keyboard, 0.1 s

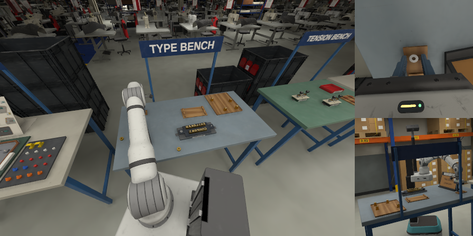R -299 717 791, 0 100 0, 23 0 -97, 34. Base. Head -77 46. Camera 747, 0 72 70, 100 0 0

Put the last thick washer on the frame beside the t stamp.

> x34
